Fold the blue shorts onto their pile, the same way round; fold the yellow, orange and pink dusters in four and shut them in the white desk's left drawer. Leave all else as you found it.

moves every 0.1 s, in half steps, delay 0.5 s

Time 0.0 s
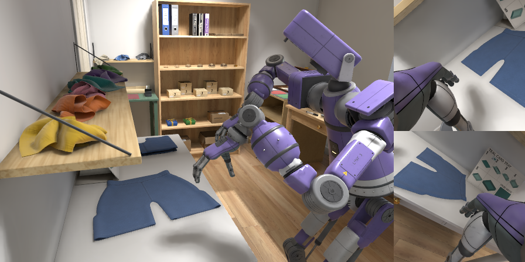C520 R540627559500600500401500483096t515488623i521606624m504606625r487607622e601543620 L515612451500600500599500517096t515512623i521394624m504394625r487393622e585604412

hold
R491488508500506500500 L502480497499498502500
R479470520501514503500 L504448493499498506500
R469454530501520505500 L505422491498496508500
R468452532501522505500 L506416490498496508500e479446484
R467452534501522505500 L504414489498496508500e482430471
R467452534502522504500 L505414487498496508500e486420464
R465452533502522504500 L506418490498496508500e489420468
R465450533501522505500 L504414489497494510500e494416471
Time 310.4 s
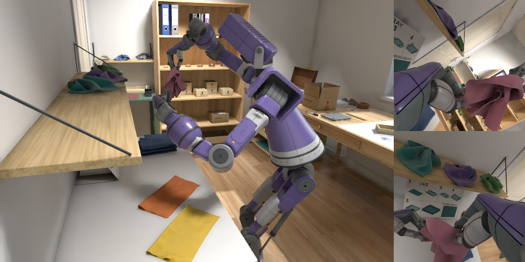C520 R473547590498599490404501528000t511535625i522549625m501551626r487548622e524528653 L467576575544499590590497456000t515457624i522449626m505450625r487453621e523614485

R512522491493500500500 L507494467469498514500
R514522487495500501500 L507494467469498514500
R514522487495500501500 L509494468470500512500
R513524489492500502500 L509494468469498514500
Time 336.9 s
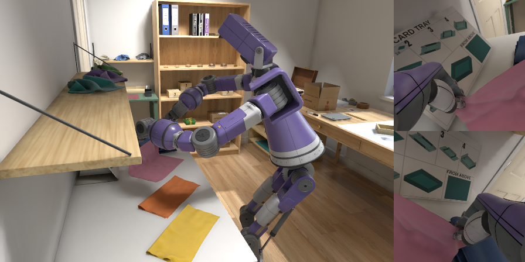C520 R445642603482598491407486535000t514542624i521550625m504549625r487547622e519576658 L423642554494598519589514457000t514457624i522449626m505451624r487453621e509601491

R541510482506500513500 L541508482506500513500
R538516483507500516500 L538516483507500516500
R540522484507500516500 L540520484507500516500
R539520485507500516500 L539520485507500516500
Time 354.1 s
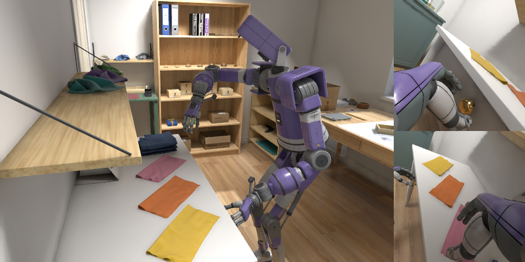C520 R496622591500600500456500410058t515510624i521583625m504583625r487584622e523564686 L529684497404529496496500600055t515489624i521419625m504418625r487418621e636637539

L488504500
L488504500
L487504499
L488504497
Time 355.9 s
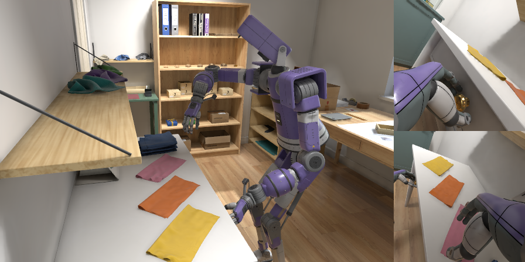C520 R496622591500600500456499410058t515510624i521583625m504583625r487584622e523564686 L523686497404529496496499600046t515484624i521423625m504423625r487423621e630639539

Lt500496500i500504500m500505500r500505500
Lt500495500i500504500m500502500r500505500
Lt499500500i500504501m500500499r500505500
Li500504500m500500499r500505500
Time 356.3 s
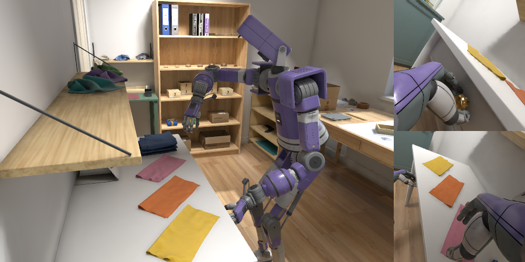C520 R496622591500600500456499410058t515510624i521583625m504583625r487584622e523564686 L522686497404529496496499600034t515479624i521429625m504430625r487430621e630639539

Li500505500r500505500
Lt500497500i500502500r500502500
Lt501485497i500507498m500503499
Lt502474493i500512496m500507498
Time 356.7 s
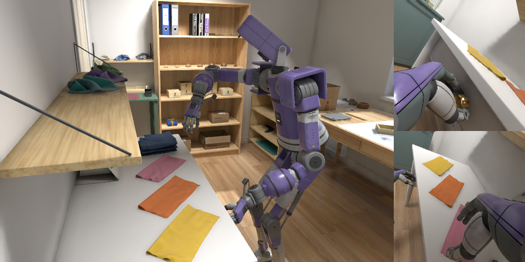C520 R496622591500600500456499410058t515510624i521583625m504583625r487584622e523564686 L523686497404529496496499600029t515477625i521434625m504432626r487436621e630639539

Lt503467488i499518493m500509497
Lt503467487i499518493m501510496
Lt503467487i499518493m501511496
hold
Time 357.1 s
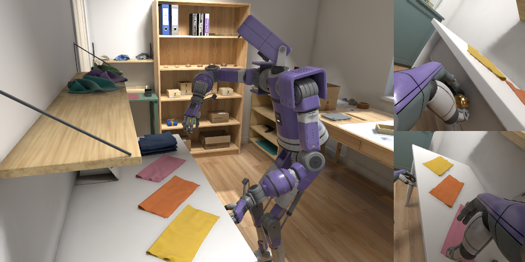C520 R496622591500600500456500410058t515510624i521583625m504583625r487584622e523564686 L523686497404529496496499600029t515477625i521436626m504432625r487440621e630639539

Lt504470488i499518493
Lm500511496
hold
hold
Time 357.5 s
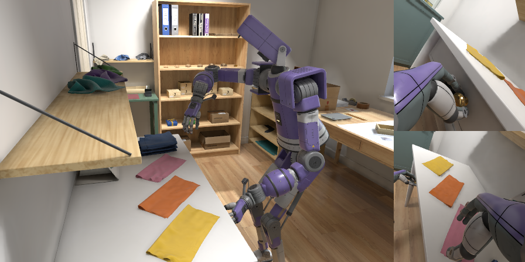C520 R496622591500600500456499410058t515510624i521583625m504583625r487584622e523564686 L522686498404529497497499600021t515471624i521438625m504433625r487440622e629639539

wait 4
L509502496t504469487m501509496
L514502496
L517502498
L522502499
L530502501
L542502503
L553502508
L559502509498496499500
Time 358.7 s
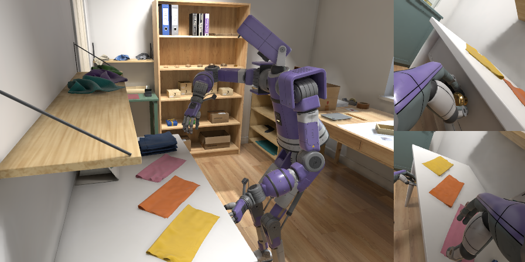C520 R496622591500600500456500410058t515510624i521583625m504583625r487584622e523564686 L522686498404529498498499600021t515471623i521438625m505433625r487440622e630638539

L558502508
L553502508
L550502506
L550502506
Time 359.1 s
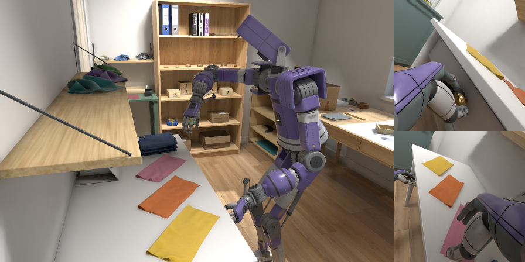C520 R495622591500600500456500410058t515510624i521583625m504583625r487584622e523564686 L523686498404529498498499600021t515471623i521437625m505432625r487440622e632638539

L552502507
L552502507
L551502508
L551502508
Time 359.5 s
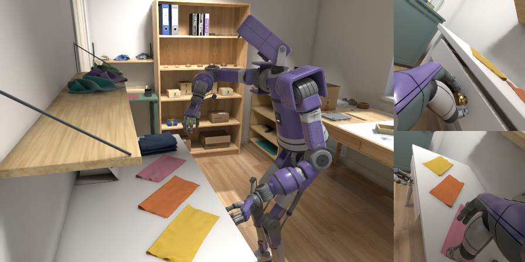C520 R496622591500600500456500410058t515510624i521583625m504583625r487584622e523564686 L533686501404529497497500600021t515471623i521437625m505432625r487440622e640636540

L552502507
L552502507
L551502508
L552502509
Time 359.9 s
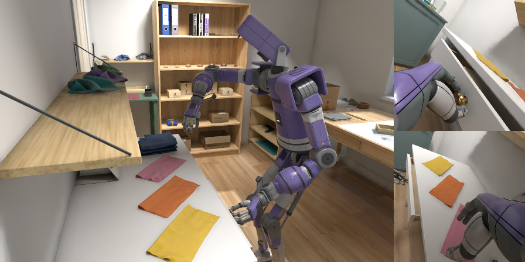C520 R496622591500600500456500410058t515510624i521583625m504583625r487584622e523564686 L540686503404529497497500600021t515471623i521437625m505433625r487440622e646634541

L551502508
L551502508
L551502508
L551502508
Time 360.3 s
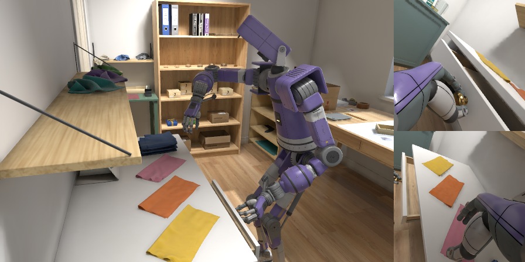C520 R496622591500600500456500410058t515510624i521583625m504583625r487584622e523564686 L547686505404529497497500600021t515471623i521437625m505433625r487440622e652631541

L544502507
L531502502
hold
hold
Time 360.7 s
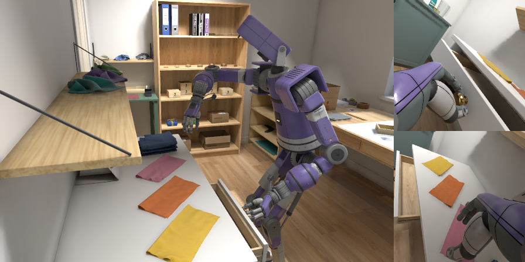C520 R496622591500600500456500410058t515510624i521583625m504583625r487584622e523564686 L553686507404529497497500600021t515471623i521437625m505432625r487440622e656629541

hold
L519502499
L523502500
L527502502
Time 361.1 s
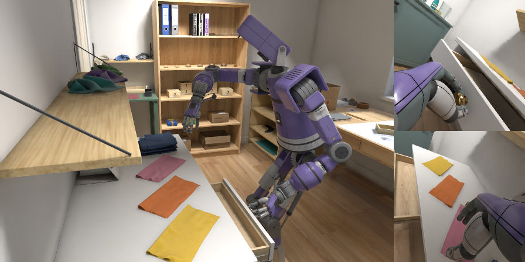C520 R496622591500600500456500410058t515510624i521583625m504583625r487584622e523564686 L559686508404529497497500600021t515471623i521437625m505433625r487440622e659627541

L527502502
L527502502
L527502502
L527502502
L527502502
